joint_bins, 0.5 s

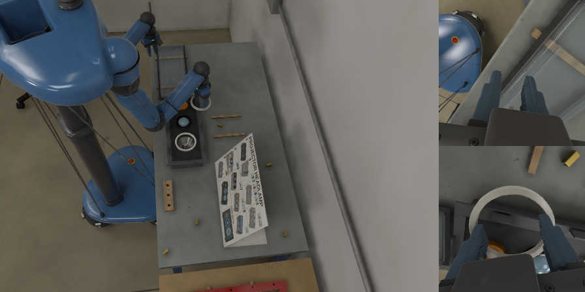R joints -17 9 102 0 -111 17, 465 -97 133, 0 0 -100, 0 -100 0, 65. L joints 20 0 109 1 -110 70, 408 334 112, 0 -2 -100, 100 0 0, 28. Torso joints 784. Base. Camera -124 -1061 1587, 31 41 -86, 85 -53 6

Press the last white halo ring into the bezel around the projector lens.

128 128 128 128 128 128 216 128 128 128 128 128 128 75 128 125 126 123
